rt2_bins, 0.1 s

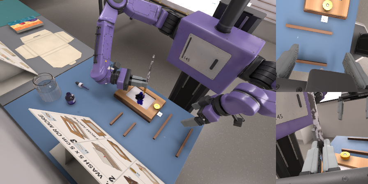R 369 -118 904, -58 82 0, 82 58 1, 11. L 359 121 913, 4 -41 -91, -100 -9 0, 94. Base. Camera 760 119 1395, -52 -35 -78, -68 72 13

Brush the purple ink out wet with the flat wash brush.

0 130 130 128 128 128 128 255 128 128 128 128 128 128 1 128 128 128
